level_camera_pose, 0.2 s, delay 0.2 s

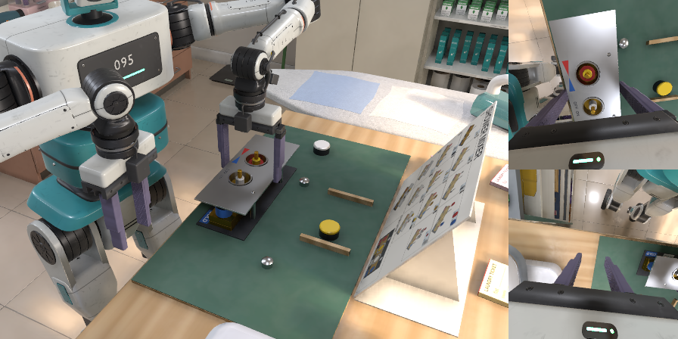R -209 589 658, 0 100 0, 44 0 90, 56. L -5 675 965, 1 100 -1, 90 -1 -44, 123. Base. Camera 762, 0 57 82, 100 0 0
R448647415500600500544500590056 L499669491501600499590499456123 B500500500

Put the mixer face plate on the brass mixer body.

L499670491501600500590500456128
